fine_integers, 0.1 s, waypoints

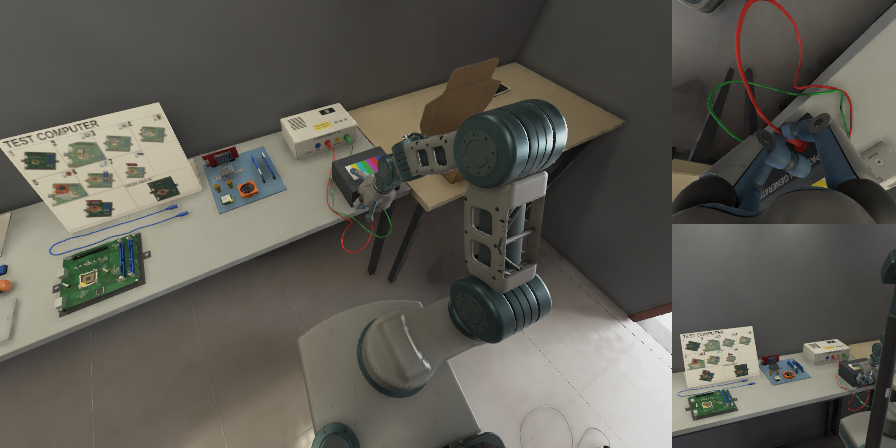R 503 -110 50, 35 5 -94, 92 15 35, 74, tips 0 28 121, 10 0 154, 0 121 140, -10 0 154. Base. Camera 8 143 731, 54 -16 -82, -28 -96 0
50311,-10984,4957,18660,21899,3964,7440,0,2799,12098,989,0,15403,0,12139,14011,-1009,0,15431,0,0,0

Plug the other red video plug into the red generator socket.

51377,-10791,5090,18618,21879,4014,7427,0,2803,12100,-585,0,14416,0,12047,14063,519,0,14527,0,0,1
